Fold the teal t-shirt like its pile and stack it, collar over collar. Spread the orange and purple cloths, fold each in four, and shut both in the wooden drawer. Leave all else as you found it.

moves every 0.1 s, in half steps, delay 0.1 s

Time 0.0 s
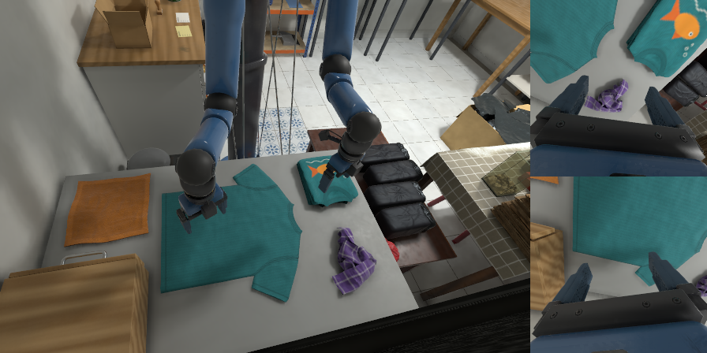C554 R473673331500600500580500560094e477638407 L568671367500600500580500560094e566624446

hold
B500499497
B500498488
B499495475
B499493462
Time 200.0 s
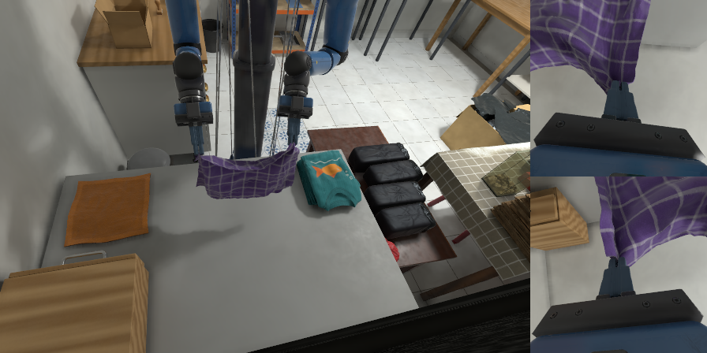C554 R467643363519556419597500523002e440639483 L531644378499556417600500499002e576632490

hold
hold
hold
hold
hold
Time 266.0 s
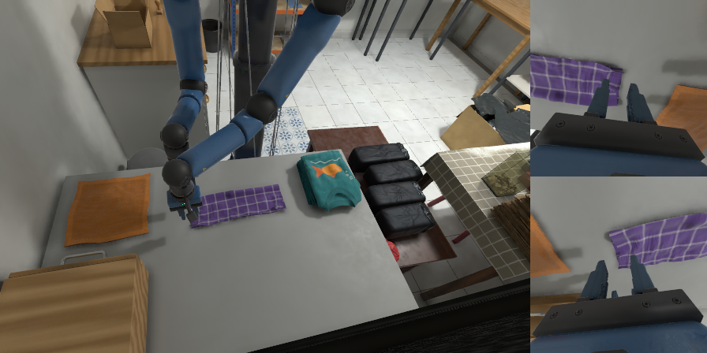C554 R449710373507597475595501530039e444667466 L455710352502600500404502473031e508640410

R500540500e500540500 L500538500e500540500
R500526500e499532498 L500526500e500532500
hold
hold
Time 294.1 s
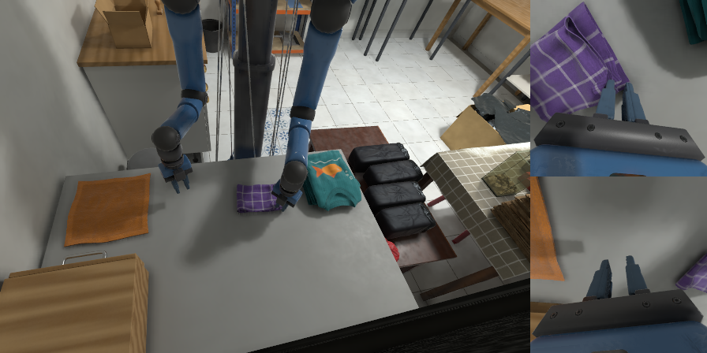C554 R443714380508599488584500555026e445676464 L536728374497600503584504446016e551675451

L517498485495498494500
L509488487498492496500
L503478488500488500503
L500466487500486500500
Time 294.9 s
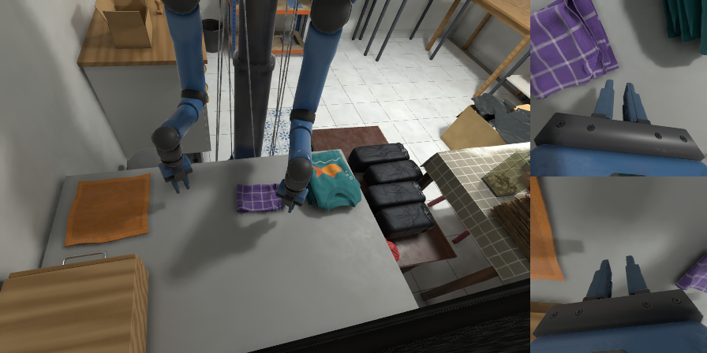C554 R443714380508599488584500555026e445676464 L539718368500600500592500460021e550675446

L480484476495476498500
L467490471495474498500
L453490465495474498500
L442490461493474499500
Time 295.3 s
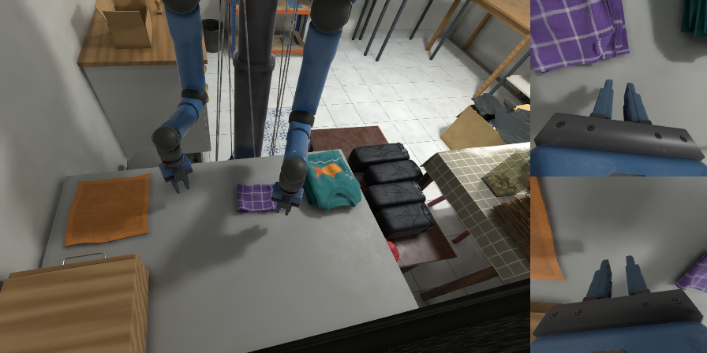C554 R443714380508599488584500555026e445676464 L533714362501600497597498477021e549674441

L434492458493472499503
L430494458493472499500
L426494460493474499505
L428494463493474499500
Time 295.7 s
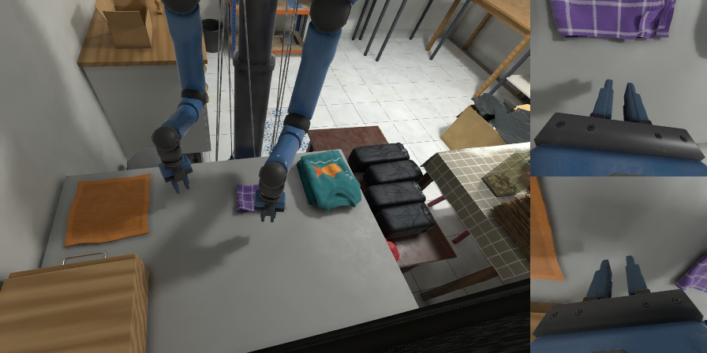C554 R443714380508599488584500555026e445676464 L518713353504600492600496498025e543672432

L433496465493474499500
L436498468494474501500
L440498471495476503500
L443500472495478503500
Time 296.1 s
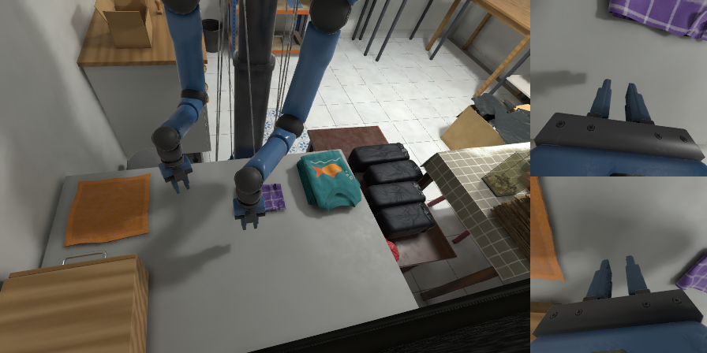C554 R443714380508599488584500555026e445676464 L503712345507599489598495519026e536668423

L443500472494478501500
L439500473494478501500
L439500473494478501500
L439502473494478501500
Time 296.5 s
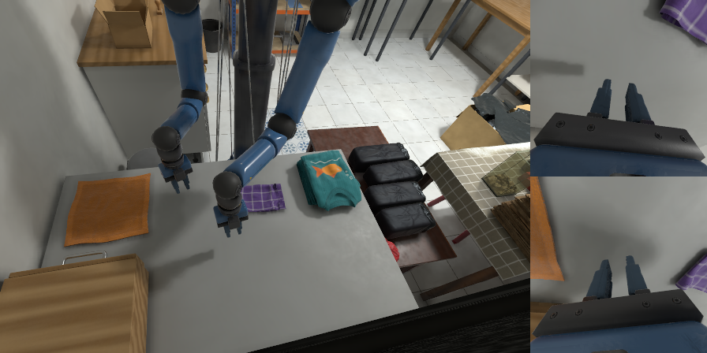C554 R443714380508599488584500555026e445676464 L490713339509599486593497535026e528662416

L438502476495478503500
L438504476495476503500
L443504478494478501500
L465502487496488502500
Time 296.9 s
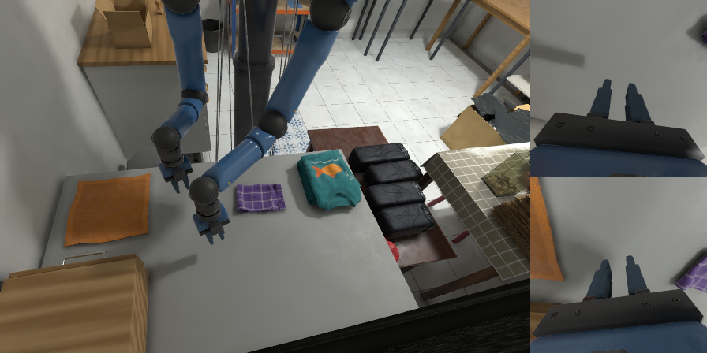C554 R443714380508599488584500555026e445676464 L477714333511598484586499552026e518654408

hold
L501498502
L501498502
hold
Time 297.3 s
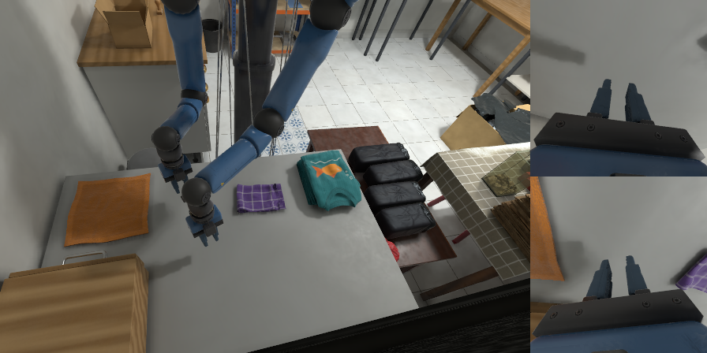C554 R443714380508599488584500555026e445676464 L474714332511598483584500554026e515651406

hold
B501499496
B503496483
B506491466
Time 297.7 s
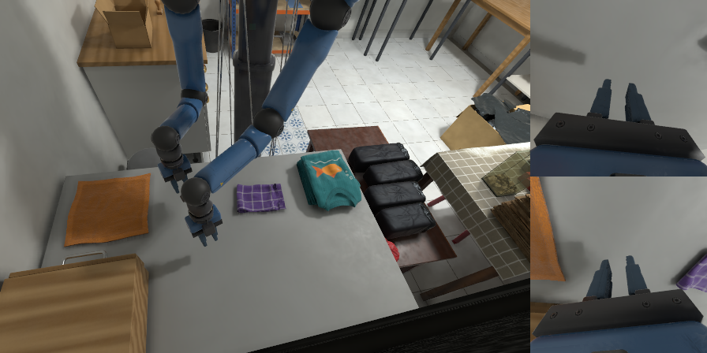C554 R441714380507599488584500554026e444676464 L472714332510598483585500553026e514651406

B508487451
B510484441
B510483436
B510483437
